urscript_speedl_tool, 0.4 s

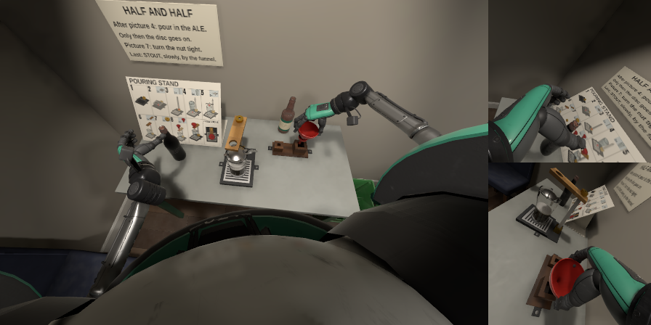R 269 535 454, 1 100 0, -96 0 27, 79, tips 15 -3 125, 24 95 127, 6 88 126, -10 42 56, -22 41 51. L -311 411 328, 11 27 96, 99 0 -11, 88, tips 15 5 124, 21 -98 126, 4 -98 125, -13 -98 121, -28 -97 106. Base. Head -14 60. Camera 703, 0 87 49, 100 0 0

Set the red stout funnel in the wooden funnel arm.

speedl(in_tool([0.109, 0.123, -0.139, 0.00, 0.00, 0.00]), a=5) # right
rq_move(83) # right
set_thumb([0.000, 0.000, 0.000]) # right
set_index([0.000, 0.000, 0.000]) # right
set_middle([0.000, 0.000, 0.000]) # right
set_ring([0.000, 0.000, 0.000]) # right
set_little([0.000, 0.000, 0.000]) # right
speedl(in_tool([0.000, 0.000, 0.000, 0.00, 0.00, 0.00]), a=5) # left
rq_move(20) # left
set_thumb([0.000, 0.000, 0.000]) # left
set_index([0.000, 0.000, 0.000]) # left
set_middle([0.000, 0.000, 0.000]) # left
set_ring([0.000, 0.000, 0.000]) # left
set_little([0.000, 0.000, 0.000]) # left
set_base([0.000, 0.000, 0.000])
set_head([0.00, 0.00])
